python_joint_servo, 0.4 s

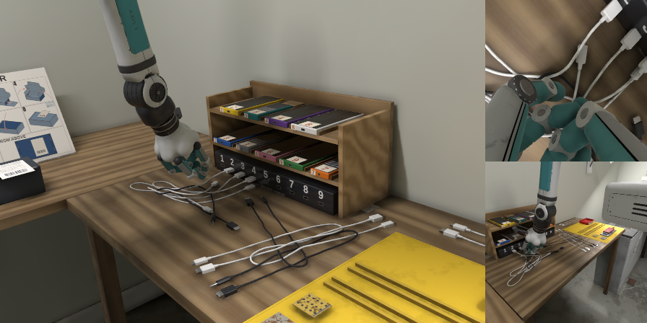R joints -22 56 113 2 -15 106, 567 202 50, 42 16 -90, 9 -99 -13, 13, tips 0 -15 146, -21 7 90, 8 11 147, 14 4 115, 11 -7 116. Torso joints 838. Base. Camera 159 -779 459, 45 82 -34, 86 -50 -7
arm.servo_j([-0.383, 0.984, 1.964, 0.036, -0.270, 1.858])
arm.gripper.move(0.013)
arm.move_thumb(0.000, -0.015, 0.146)
arm.move_index(-0.021, 0.007, 0.090)
arm.move_middle(0.008, 0.011, 0.147)
arm.move_ring(0.014, 0.004, 0.115)
arm.move_little(0.011, -0.007, 0.116)
torso.move(0.838)
base.move(0.000, 0.000, 0.000)

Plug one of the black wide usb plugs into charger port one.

arm.servo_j([-0.305, 1.021, 1.889, -0.492, -0.245, 2.055])
arm.gripper.move(0.014)
arm.move_index(-0.020, 0.007, 0.093)
arm.move_middle(0.009, 0.012, 0.147)
arm.move_ring(0.011, -0.011, 0.102)
arm.move_little(0.017, 0.006, 0.099)
